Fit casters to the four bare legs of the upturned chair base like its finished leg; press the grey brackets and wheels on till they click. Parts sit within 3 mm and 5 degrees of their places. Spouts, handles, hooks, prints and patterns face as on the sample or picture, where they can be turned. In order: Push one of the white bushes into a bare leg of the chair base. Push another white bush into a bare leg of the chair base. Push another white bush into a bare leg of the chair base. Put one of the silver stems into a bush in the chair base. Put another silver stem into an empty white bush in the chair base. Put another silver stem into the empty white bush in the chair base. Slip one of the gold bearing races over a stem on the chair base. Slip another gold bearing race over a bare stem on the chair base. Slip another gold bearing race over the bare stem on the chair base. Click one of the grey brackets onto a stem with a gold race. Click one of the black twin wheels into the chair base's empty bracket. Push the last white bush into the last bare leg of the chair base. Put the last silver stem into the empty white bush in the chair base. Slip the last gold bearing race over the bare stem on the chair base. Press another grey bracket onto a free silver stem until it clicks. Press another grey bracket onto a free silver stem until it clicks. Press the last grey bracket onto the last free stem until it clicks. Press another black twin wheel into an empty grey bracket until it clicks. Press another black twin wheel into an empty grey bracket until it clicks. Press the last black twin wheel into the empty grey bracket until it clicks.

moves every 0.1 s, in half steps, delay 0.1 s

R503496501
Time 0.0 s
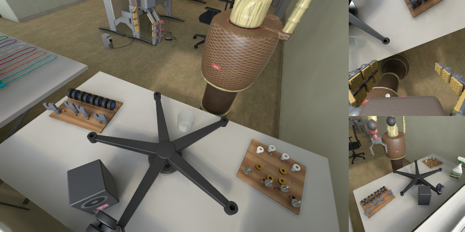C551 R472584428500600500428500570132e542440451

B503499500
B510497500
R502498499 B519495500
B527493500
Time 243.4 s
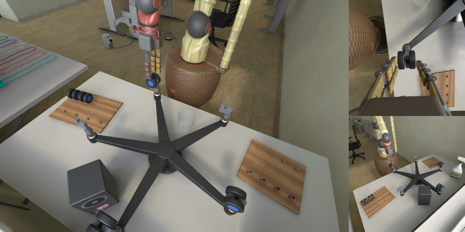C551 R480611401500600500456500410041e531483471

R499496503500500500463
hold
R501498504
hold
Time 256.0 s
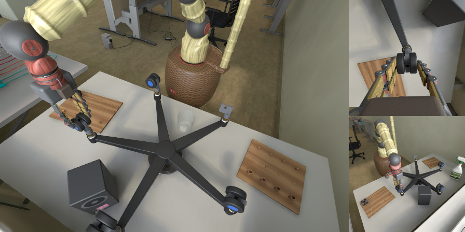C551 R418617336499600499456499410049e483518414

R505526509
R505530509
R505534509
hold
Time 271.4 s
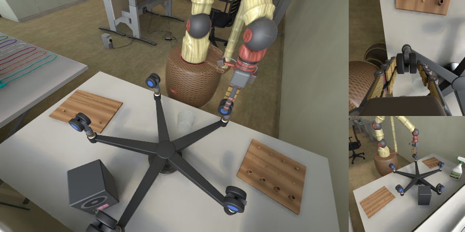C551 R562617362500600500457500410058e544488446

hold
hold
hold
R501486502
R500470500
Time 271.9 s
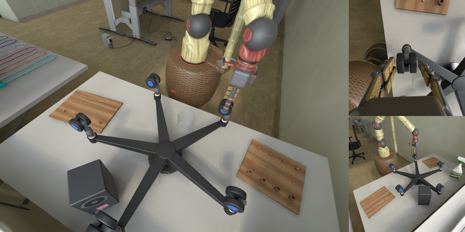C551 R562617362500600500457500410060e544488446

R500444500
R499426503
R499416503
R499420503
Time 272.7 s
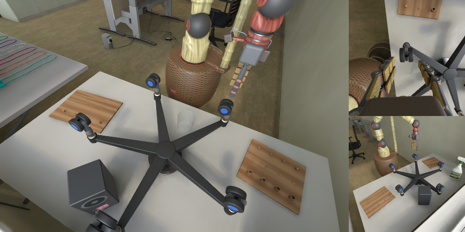C551 R562594362500600500457500410060e542483455

hold
hold
hold
hold
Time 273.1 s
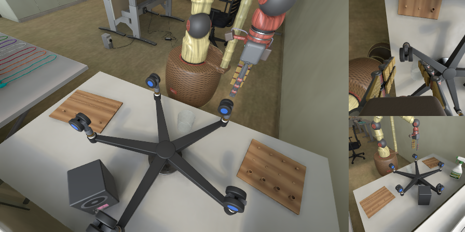C551 R562594361500600500457500410060e542483455

hold
hold
hold
hold
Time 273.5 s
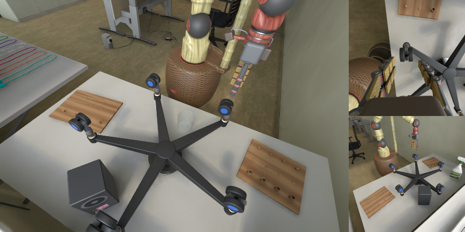C551 R562594361500600500457500410060e542483455

done
